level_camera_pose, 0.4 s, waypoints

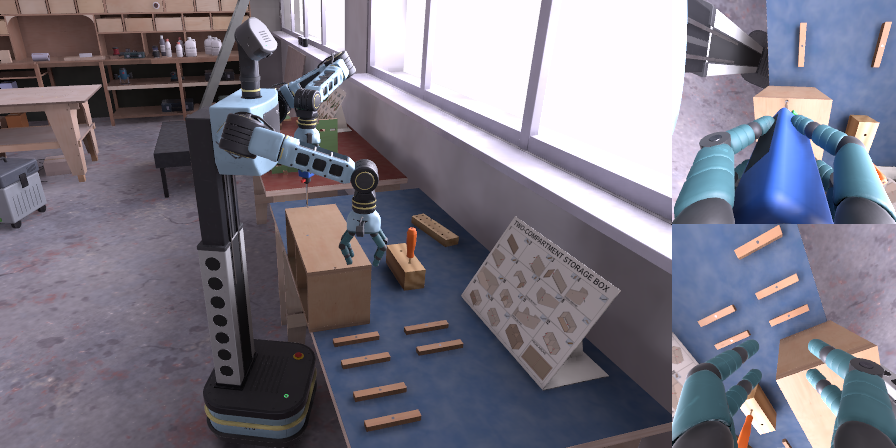R 67 620 1101, 0 100 0, -99 0 16, 50, tips 19 -34 131, 19 33 131, -19 33 131, -19 -33 131. L -102 534 1571, -5 100 -2, 97 5 24, 15, tips 21 14 128, 19 -17 130, -19 -17 130, -19 16 129. Base. Camera 1735, 0 43 90, 100 1 0
R517655525500600500401500516050t500500500i500500500m500500500r500500500 L474634643495600498597505524015t500500500i500500500m500500500r500500500 B500500500

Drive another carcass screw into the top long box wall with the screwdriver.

R517655525500600500401500516051r500499500 L474636643495600498597505523000t497463473i500552446m500551446r500449447
